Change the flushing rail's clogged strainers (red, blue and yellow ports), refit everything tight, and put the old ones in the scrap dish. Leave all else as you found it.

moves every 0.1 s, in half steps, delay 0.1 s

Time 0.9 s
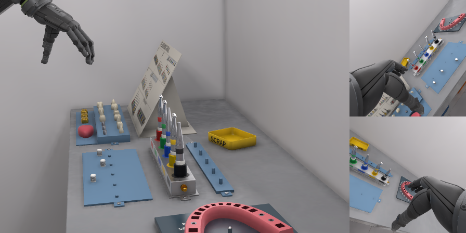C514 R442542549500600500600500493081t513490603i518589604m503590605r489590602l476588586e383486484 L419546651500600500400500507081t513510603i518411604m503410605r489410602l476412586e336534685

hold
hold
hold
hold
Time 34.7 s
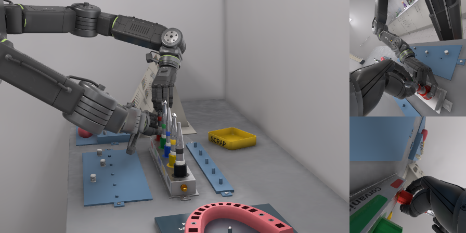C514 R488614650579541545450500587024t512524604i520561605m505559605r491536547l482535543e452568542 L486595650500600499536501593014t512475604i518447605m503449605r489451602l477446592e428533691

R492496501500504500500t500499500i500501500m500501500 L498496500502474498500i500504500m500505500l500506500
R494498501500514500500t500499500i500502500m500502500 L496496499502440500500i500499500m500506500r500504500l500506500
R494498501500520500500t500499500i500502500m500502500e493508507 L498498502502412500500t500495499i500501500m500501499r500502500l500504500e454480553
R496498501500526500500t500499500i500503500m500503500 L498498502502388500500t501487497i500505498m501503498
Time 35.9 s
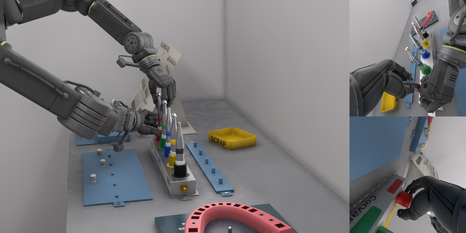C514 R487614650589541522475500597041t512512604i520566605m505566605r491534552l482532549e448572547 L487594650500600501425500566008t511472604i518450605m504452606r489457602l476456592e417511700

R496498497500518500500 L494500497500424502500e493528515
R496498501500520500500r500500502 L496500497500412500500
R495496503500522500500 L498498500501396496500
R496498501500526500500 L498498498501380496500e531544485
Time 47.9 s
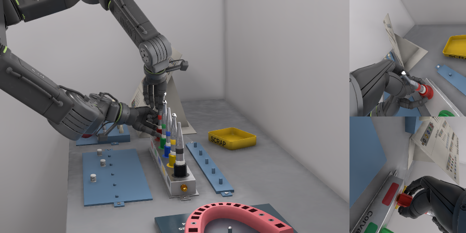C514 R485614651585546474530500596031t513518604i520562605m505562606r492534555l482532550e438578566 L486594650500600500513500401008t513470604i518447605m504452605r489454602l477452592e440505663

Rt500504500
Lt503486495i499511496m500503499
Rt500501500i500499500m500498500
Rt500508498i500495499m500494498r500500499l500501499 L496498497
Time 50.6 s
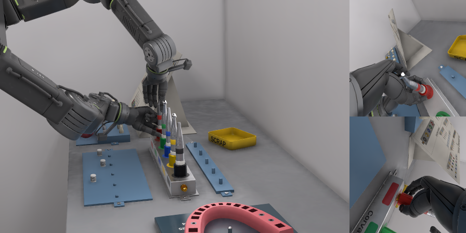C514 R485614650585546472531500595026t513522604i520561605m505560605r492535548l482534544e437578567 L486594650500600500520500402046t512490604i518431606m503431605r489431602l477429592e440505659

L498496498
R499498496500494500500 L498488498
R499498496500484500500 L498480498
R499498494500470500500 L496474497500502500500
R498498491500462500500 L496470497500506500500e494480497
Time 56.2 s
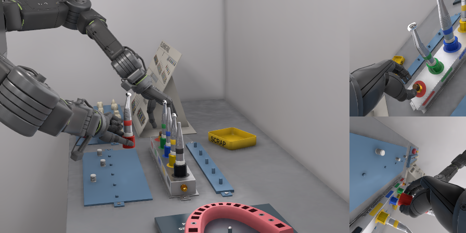C514 R467601587580550532463500593026t512522604i520560605m505560605r491536547l482535543e434551482 L487609650500600500400500506024t513479604i518442605m504442605r489442602l477438592e419528701

Lt501489497i500506499m500503499
Lt500499500i500501500m500501500l500502500
Lt500504501i500498501
Li500496501
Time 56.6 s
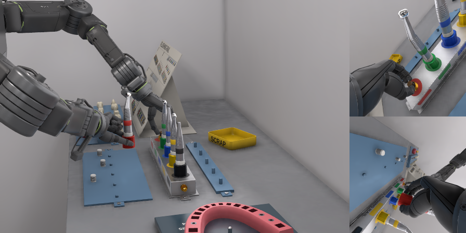C514 R467601587580550532463500593026t512522604i520560605m505560605r491536547l482535543e434551482 L487613650500600500400500506014t513472603i518447604m504444604r489442602l477441592e419531700

hold
hold
Rt502519494
R498500502
hold
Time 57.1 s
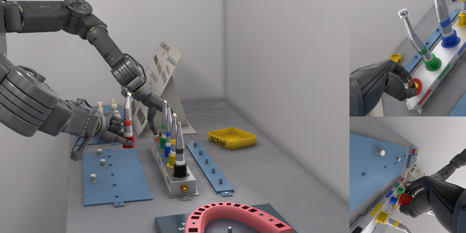C514 R467601587580550532463500593026t512522604i520560605m505560605r491536547l482535543e434551482 L486613650500600500400500506022t513478604i518443605m504443605r489442602l477441592e419531700

hold
hold
Lt500497500i500503500m500502500r500503500l500503500
Lt500495500i500505500m500504500r500505500l500505500
Li500505500
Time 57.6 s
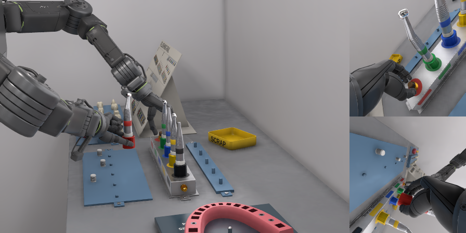C514 R467601587580550532463500593026t513522604i520560605m505560605r491536547l482535543e434551483 L486613650500600500400500506020t513477604i518444605m504444605r489443602l477442592e419531700

Lt500496500i500505500m500504500r500505500l500505500
Lt500497500i500505500m500504500r500505500l500505500
Lt500497500i500506500m500504500r500505500l500505500
Lt500498500m500504500r500505500l500505500
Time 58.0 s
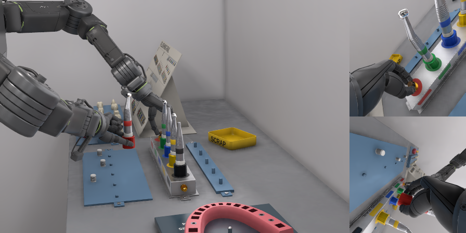C514 R467601587580550532463500593026t513522604i520560605m505560605r491536547l482535543e434551483 L486613650500600500400500506011t513473604i518450606m504449605r489450602l477449592e419531700

Lt500501500i500501499m500504500r500505500l500505500
Lm500505500r500505500l500505500
Lt500498499i500503499m499500500r500505500l500504500
Lt500492498i499506499
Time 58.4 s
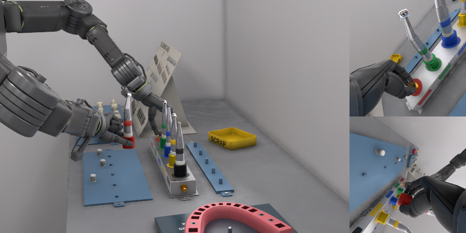C514 R467601587580550532463500593026t513522604i520560605m505560605r491536547l482535543e434551483 L487613650500600500400500506010t513474605i518451605m504453606r489456602l477455592e419531700

Lt500491498m500499499
L498496500m500501499
L498484500t501494499
L496470499i500506498
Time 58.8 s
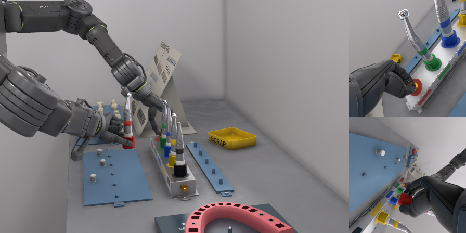C514 R467601587580550532463500593026t513522604i520560605m505560605r491536547l482535543e434551483 L486613650500600500400500506008t512472604i517452606m503451605r489458602l477456592e419531700

L482464497
L463466491e484478511
L430478481t501493498
L405490472
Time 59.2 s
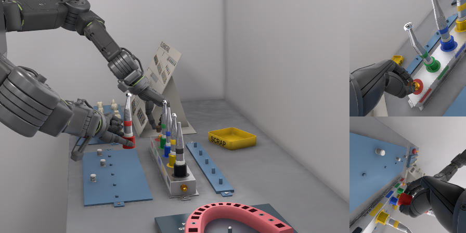C514 R467601587580550532463500593026t513522604i520560605m505560605r491536547l482535543e434551483 L483608649500600500400500506008t512472605i518452606m503452605r489458602l477456592e418528702

L392512456t502492498
L395528442i499506498e498532500
R498498500 L417544434t502491497i499507497m500502499e522542480
L445552435e534546470
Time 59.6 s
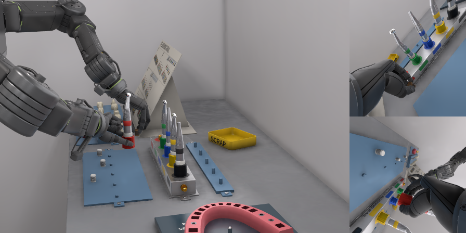C514 R467601587580550532463500593026t513522604i520560605m505560605r491536547l482535543e434551483 L467610642501600500400501506007t512472605i518452606m503452605r489458602l477456592e414530705

L469554450
L484550467t501494499i500506499
L491546484
Rt503519494 L493540493i500506498
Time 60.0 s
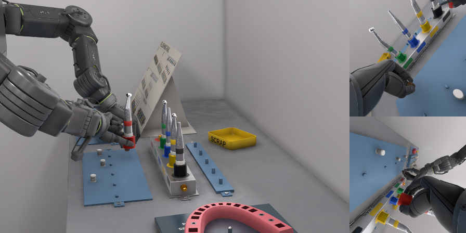C514 R467601587580550532463500593026t513522604i520560605m505560605r491536547l482535543e434551483 L462618635500600500400500506008t512472604i518452606m503452605r489458602l477456592e418538701

L496528497m501501500
L496516499
hold
hold
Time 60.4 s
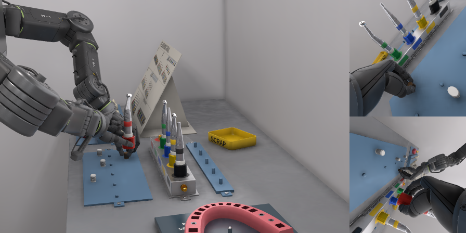C514 R467601587580550532463500593026t514522604i520560605m505560605r491536547l482535543e434551483 L461623634500600500400500506008t512472605i518452606m504452605r489458602l477456592e419542699

hold
Rt500520493 Lt501497499i500503499m500501500
Lt500501500i500501500m499500500
Li500499500m500499500r500499500l500499500
Lt500501500i500498500m500498500r500498500l500498500
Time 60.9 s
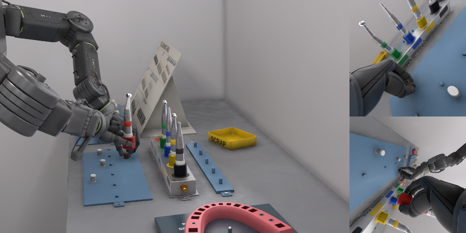C514 R467601587580550532463500593026t514522604i520560605m505560605r491536547l482535543e434551483 L461623634500600500400500506009t512473605i518452606m503452605r489458602l477456592e419542699

Lt500502500i500497500m501497500r500497500l500497500
Lt500503500i500497500m500496500r500496500l500496500
Lt500506500i500492500m500493500r500492499l500492500
Lt500504500r500489500l500488500
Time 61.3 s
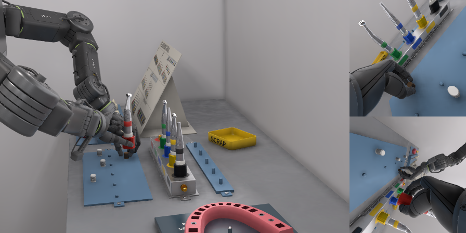C514 R467601587580550532463500593026t514522604i520560605m505560605r491536547l482535543e434551483 L461623634500600500400500506015t512476605i518449606m504448605r489455602l477453592e419542699

Lr500489500
Li499499500l500493500
hold
Rt499519494
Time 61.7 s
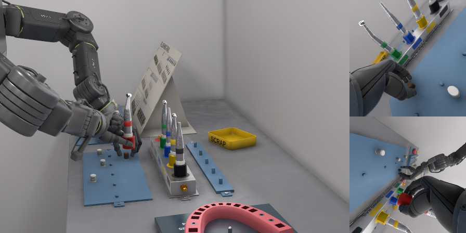C514 R467601587580550532463500593026t514522604i520560605m505560605r491536547l482535543e434551483 L461623634500600500400500506024t512479605i518443606m504443605r489443602l477441592e419542699

L498488500t500502500i500498500m500497500r500497500l500497500
L498468500
L494450501e499466508
L487438504500496500500
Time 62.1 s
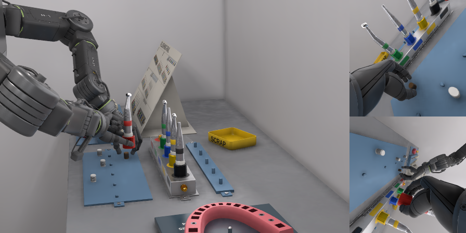C514 R467601587580550532463500593026t513522604i520560605m505560605r491536547l482535543e434551483 L461621634500600500400500506027t512481605i518441606m504441605r489440602l477439592e419541699

L467446512500488500500
L439464523500478500500
L419484532500472500500
L408496538500468500500e456516527
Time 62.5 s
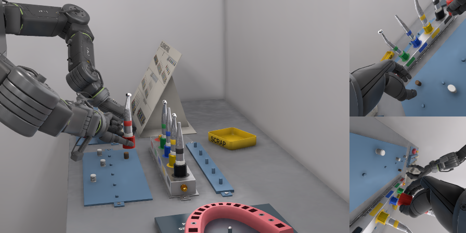C514 R467601587580550532463500593026t512522604i520560605m505560605r491536547l482535543e434551483 L456613636500600500400500498028t512481605i518441606m504440605r489440602l477438592e416536703

L416502535500470500500
L430504528502476502500
L452502518502482502500
hold
